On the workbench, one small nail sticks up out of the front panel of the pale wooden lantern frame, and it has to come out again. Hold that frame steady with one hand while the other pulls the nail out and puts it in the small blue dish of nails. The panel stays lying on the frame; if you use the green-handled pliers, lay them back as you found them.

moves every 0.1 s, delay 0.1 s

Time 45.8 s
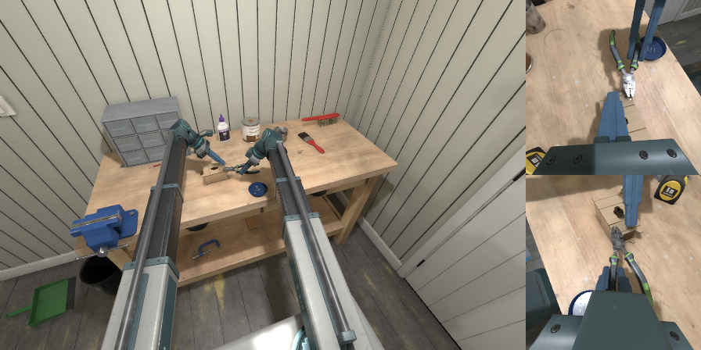C544 R478672434447584514522497598014e514619400 L455669445560580505508500400000e421619417

L500506499499500506500
L500503499500500504500
hold
hold
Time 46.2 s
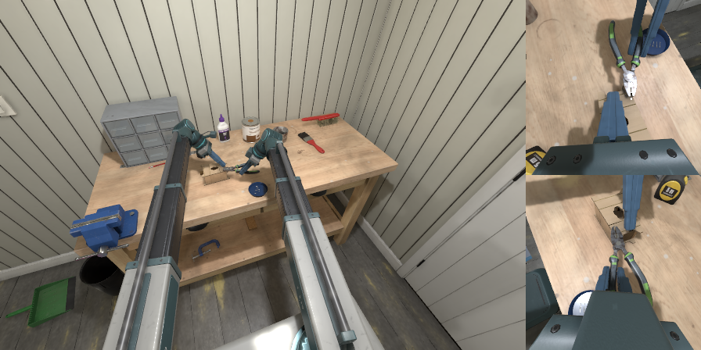C544 R478672434447584514522497598014e514619400 L455672445555584505509500400000e425619417

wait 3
L500499499
R500499499
R500500499 L500500499
L500501499
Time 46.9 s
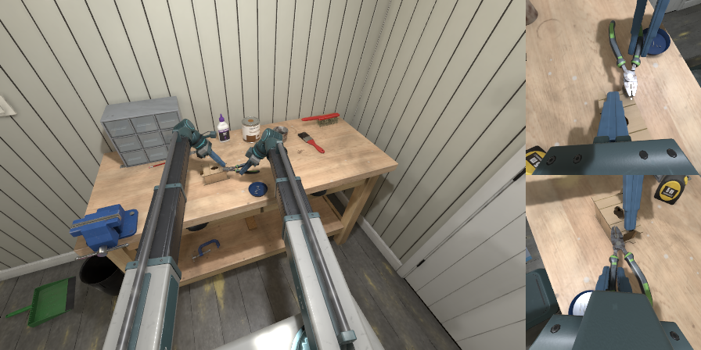C544 R478671434447584514522497598014e514619400 L455671445555583505508500400000e425619417

R500498499 L500498499
hold
hold
hold
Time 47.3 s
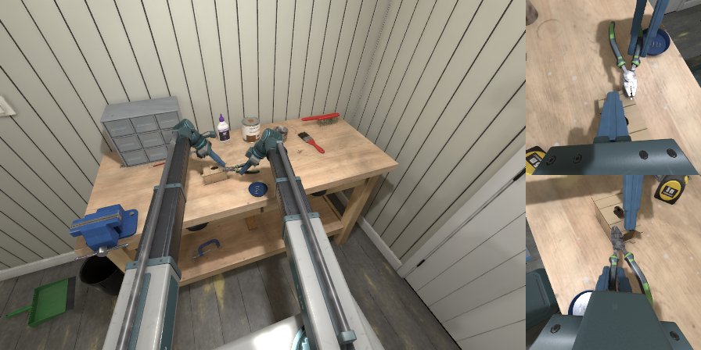C544 R478671434447584514522497598014e514619400 L455671445555583505508500400000e425619417

hold
R499498499 L500499499
R498498499 L500499499500500501500
R497498500
R497498500
R497498499
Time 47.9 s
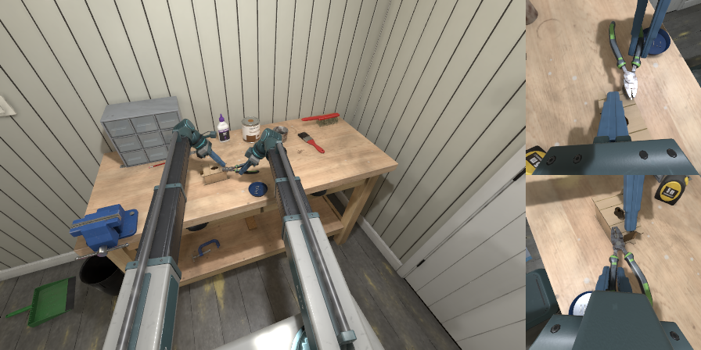C544 R477671434447584514522497598014e513619400 L455671445555583505508500400000e425619418

R496498499
R496498499
R496498499
R495498499
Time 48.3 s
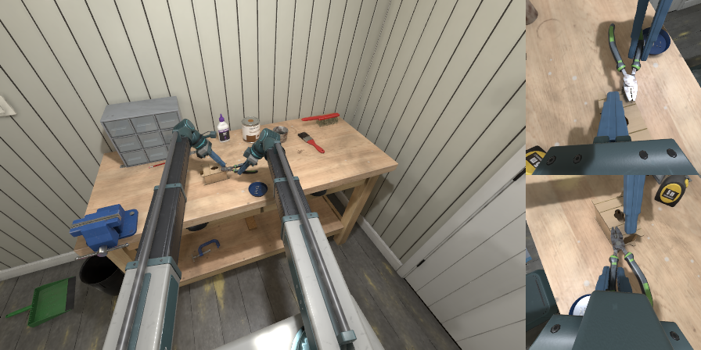C544 R475671434447583514522497597014e512619400 L455671445555583505508500400000e425619418

R494499499
R494499499500500499500
R495499499
R496499499
